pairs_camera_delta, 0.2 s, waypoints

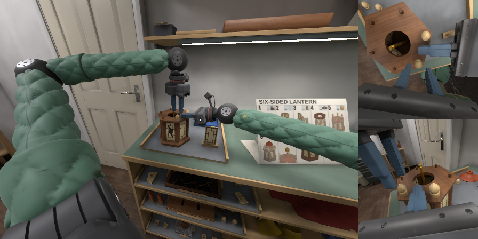R 22 -19 604, -87 2 50, 45 -39 80, 0. L -9 -45 561, 0 90 43, 72 30 -62, 33. Base. Camera 420, 0 -90 -43

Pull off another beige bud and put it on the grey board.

R: position x=-1 y=+8 z=+4 rotation rx=-0.9 ry=+0.5 rz=-1.3 | L: position x=+0 y=+10 z=+5 rotation rx=-0.1 ry=+0.0 rz=+0.0 | base forward=+0 left=+0 turn_left=+0.0
